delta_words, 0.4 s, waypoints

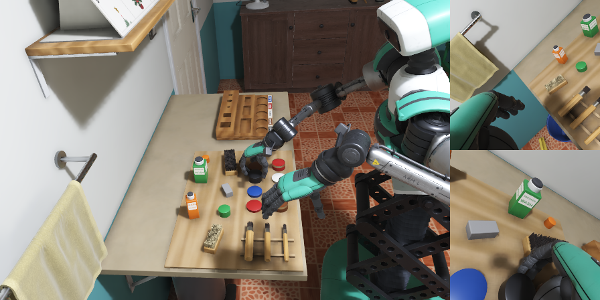R 41 819 1001, -1 100 -1, -89 0 46, 48, tips 14 13 124, 24 75 126, 6 76 125, -10 42 56, -22 42 51. L 110 594 585, 0 100 0, 97 0 -26, 96, tips 15 12 123, 21 -106 124, 4 -106 125, -13 -107 122, -28 -104 102. Base. Camera 857, -5 58 81, 100 8 0

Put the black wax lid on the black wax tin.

R up 1 open 14t501495500i500510500m500508500r500500504l500498503 L right 0 B500500500
